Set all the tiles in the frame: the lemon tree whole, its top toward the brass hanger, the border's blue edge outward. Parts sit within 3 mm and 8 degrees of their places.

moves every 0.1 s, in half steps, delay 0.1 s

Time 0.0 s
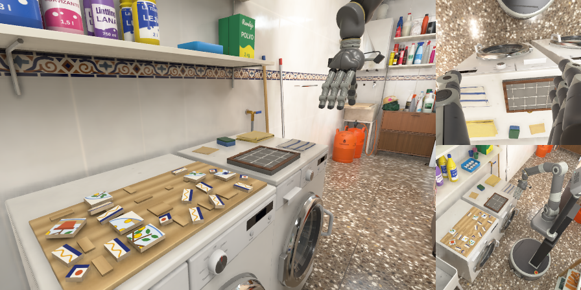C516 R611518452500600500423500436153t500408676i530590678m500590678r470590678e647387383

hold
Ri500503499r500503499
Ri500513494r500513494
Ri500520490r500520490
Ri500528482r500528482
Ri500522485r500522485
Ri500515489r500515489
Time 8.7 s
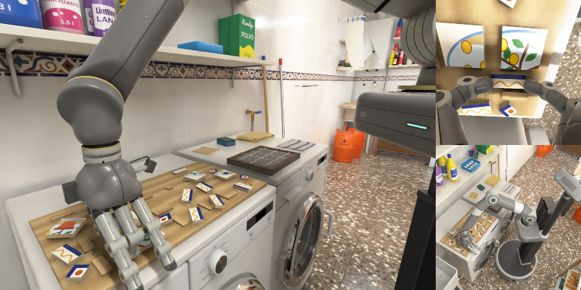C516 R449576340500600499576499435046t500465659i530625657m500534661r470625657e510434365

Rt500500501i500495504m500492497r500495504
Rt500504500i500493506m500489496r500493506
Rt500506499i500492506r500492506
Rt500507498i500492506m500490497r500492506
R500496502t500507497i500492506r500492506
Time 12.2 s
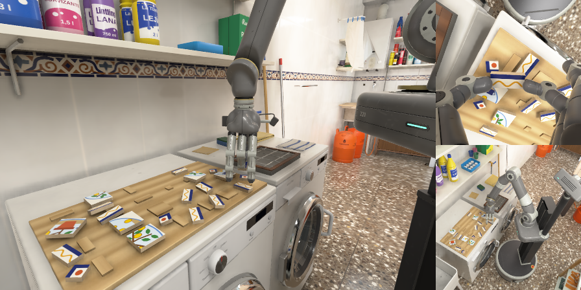C516 R520563418500600500477500403046t500463660i530595676m500532660r470595676e556405395

R585508591500536500500
R584508593500536500500
R585508591502536499500
R575508580502532499500
R562508567502528500500
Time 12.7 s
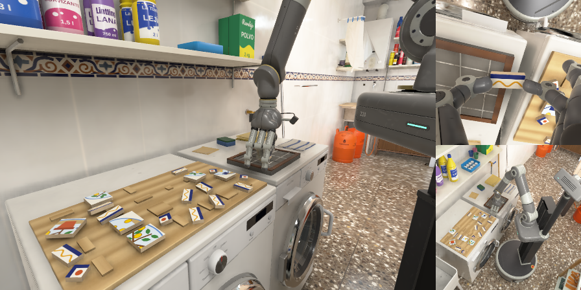C516 R544565443501600500445501416046t500463660i530595676m500532660r470595676e570408407

R546508548500520500500
R531508534500512498500
R516512518502508499500
R508514508
R503512503
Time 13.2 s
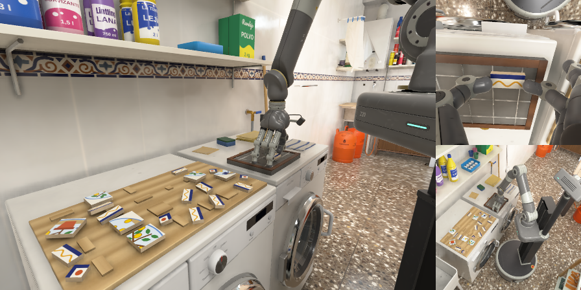C516 R553568453501600500433501425046t500463660i530595676m500532660r470595676e576411413

R500510502
R498506500500500500500
hold
hold
R500504500
R500510500
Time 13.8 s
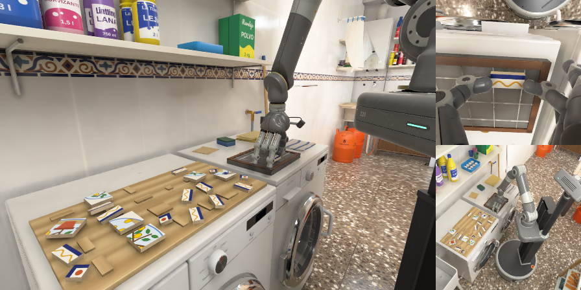C516 R553570454501600501434501425046t500463660i530595676m500532660r470595676e575413414

R500516500
R500516500
R500514500
R500510500
hold
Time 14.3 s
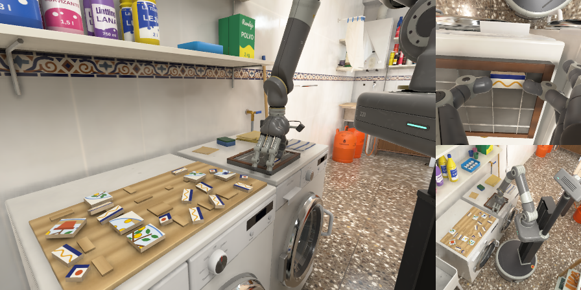C516 R553574454501600501433501425046t500463660i530595676m500533660r470595676e574416416

hold
R500500498501502502500
R500498498503500505500
R500496498503500503500
hold
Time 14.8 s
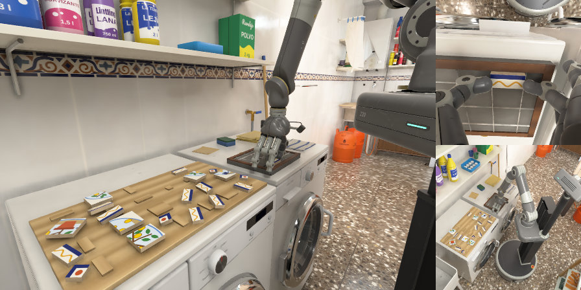C516 R553574454499600502433501426046t500463660i530595676m500532660r470595676e575415416

R500504500
R500508500
hold
hold
R502500500505500505500
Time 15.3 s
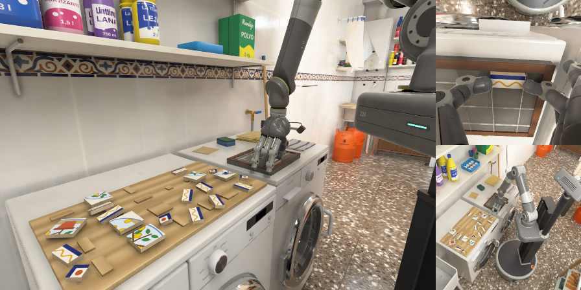C516 R553574454499600503433501426046t500463660i530595676m500533660r470595676e575415416

R502496499506500508500
R502496499504500507500
R500498500503500505500
R500502500
R500506500
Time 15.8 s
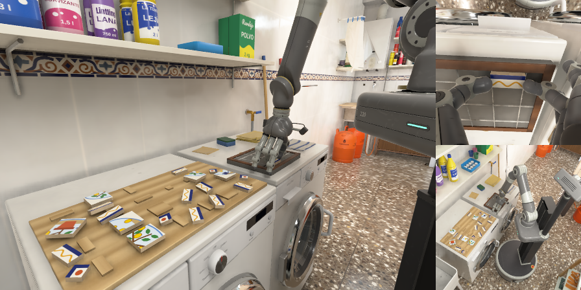C516 R553574454494600506433501426046t500463660i530595676m500533660r470595676e578414416

R500506500
hold
hold
R500500500
hold
hold
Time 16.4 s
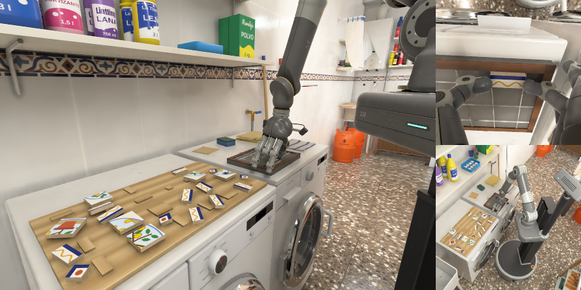C516 R553574454494600506433501426046t500463659i530595676m500533660r470595676e578414416

hold
Rt500504498m500494498
Rt500501500m500499500
Rt500499502m500501500
Rt500498503m500502500
hold
Rt500499501i500507497m500503502r500507497
